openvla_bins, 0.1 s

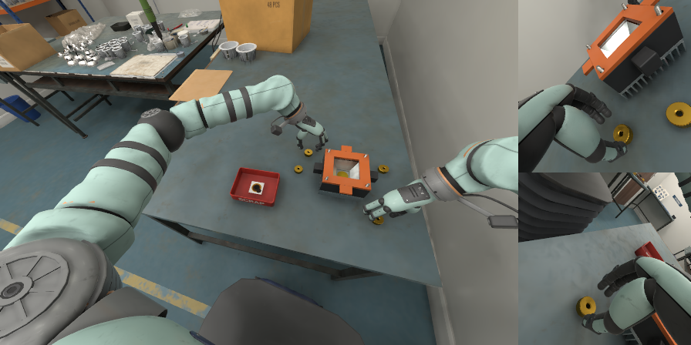R 295 102 412, 10 56 82, -99 8 7, 37, tips 13 14 105, 18 64 106, 3 64 105. L 162 -82 553, 11 56 82, -98 -8 18, 37, tips 13 -14 104, 18 -64 105, 3 -64 105. Base. Camera 465, -11 -56 -82

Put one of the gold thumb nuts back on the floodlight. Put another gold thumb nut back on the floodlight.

129 131 132 128 128 128 117 128 128 128 128 128 128 128 128 128 129 131 132 128 128 128 117 128 128 128 128 128 128 128 128 128 128 128 128
